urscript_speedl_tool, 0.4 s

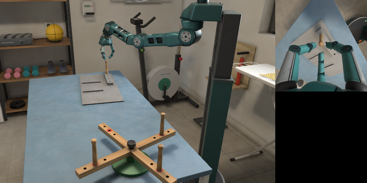R -228 509 1825, 0 100 0, 63 0 -77, 32, tips 0 -24 153, 21 12 152, -21 12 153. Base. Camera 673, 1 40 92, 100 -2 0

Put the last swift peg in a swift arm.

speedl(in_tool([0.000, -0.001, 0.008, 0.00, 0.00, 0.00]), a=5)
rq_move(200)
set_thumb([0.000, 0.000, 0.000])
set_index([0.000, 0.000, 0.000])
set_middle([0.000, 0.000, 0.000])
set_base([0.000, 0.000, 0.000])
